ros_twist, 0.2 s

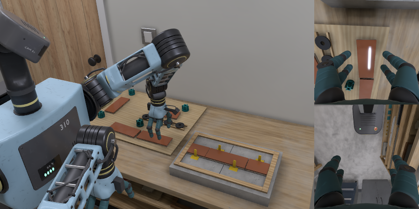R 284 -21 211, 0 0 -100, 0 100 0, 112, tips 19 -66 131, 19 66 131, -19 66 131, -19 -66 131. L 141 497 71, 0 0 -100, 1 -100 0, 69, tips 19 43 131, 19 -42 131, -19 -43 131, -19 43 131. Base. Camera 676 -406 832, -44 73 -52, 88 47 -7

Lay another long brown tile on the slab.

right_twist: {linear: {x: 0.000, y: 0.000, z: 0.000}, angular: {x: 0.00, y: 0.00, z: 0.00}}
right_gripper: {position: 0.112}
right_thumb: {thumb_x: 0.000, thumb_y: 0.000, thumb_z: 0.000}
right_index: {index_x: 0.000, index_y: 0.000, index_z: 0.000}
right_middle: {middle_x: 0.000, middle_y: 0.000, middle_z: 0.000}
right_ring: {ring_x: 0.000, ring_y: 0.000, ring_z: 0.000}
left_twist: {linear: {x: 0.004, y: 0.003, z: -0.037}, angular: {x: 0.00, y: 0.00, z: 0.00}}
left_gripper: {position: 0.070}
left_thumb: {thumb_x: 0.000, thumb_y: 0.000, thumb_z: 0.000}
left_index: {index_x: 0.000, index_y: 0.000, index_z: 0.000}
left_middle: {middle_x: 0.000, middle_y: 0.000, middle_z: 0.000}
left_ring: {ring_x: 0.000, ring_y: 0.000, ring_z: 0.000}
cmd_vel: {linear: {x: 0.000, y: 0.000}, angular: {z: 0.00}}
